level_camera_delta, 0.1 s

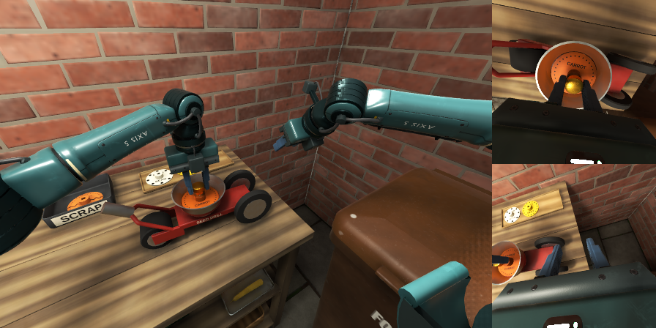R 110 259 472, -31 73 61, 89 0 45, 48. L -123 336 386, 0 100 1, 90 0 44, 31. Base. Camera 480, 0 57 82, 100 0 0

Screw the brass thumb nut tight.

R500500500 L500500500499555502469 B500500500
